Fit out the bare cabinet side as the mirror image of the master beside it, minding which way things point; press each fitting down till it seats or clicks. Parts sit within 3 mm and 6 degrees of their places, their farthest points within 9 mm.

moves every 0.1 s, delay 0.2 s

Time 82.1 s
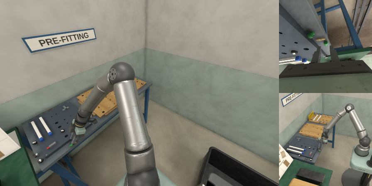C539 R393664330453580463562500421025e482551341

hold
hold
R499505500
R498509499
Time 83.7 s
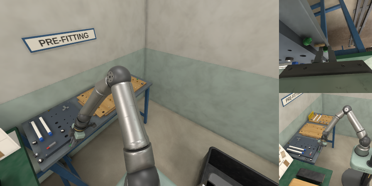C539 R391671329453580463561500421014e479556344

hold
R500493500
R500487502501500499500
R502484512505500494500
R503484525510499488500
R503487537515499483500
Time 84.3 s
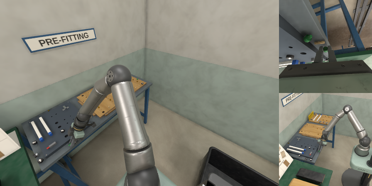C539 R391668329453581464561500421014e479554342

R504491545518500479500
R505493549520500477500
R505494550521499477500
R505496551521499476500
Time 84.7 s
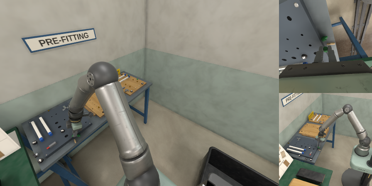C539 R393662346478596484562501422014e463545323

R505498551521500476500
R505498550521500476500
R506499550520499476500
R506500550520499476500
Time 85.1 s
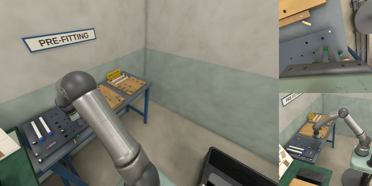C539 R396660368513598514564502423014e446552316

R506501550520499476500
R505502549520499476500
R505504547519499477500
R503506536515500482500
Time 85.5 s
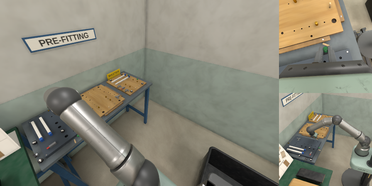C539 R398660390545580540565501424014e430571316

R502507523510500488500
R502506512505499494500
R501505505
R501503501
